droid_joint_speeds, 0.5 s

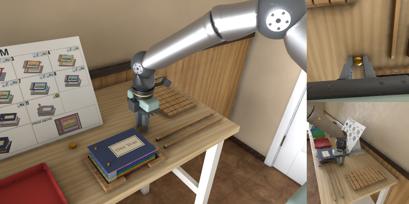R joints -31 48 -6 80 6 52 -66, 586 279 14, 0 0 -100, -100 0 0, 22. Torso joints 449. Camera 51 685 536, 65 -54 -53, -61 -79 6

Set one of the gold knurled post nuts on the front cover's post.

[0.00, -0.03, 0.00, 0.00, -0.01, 0.03, 0.00, 0.87, 0.000]
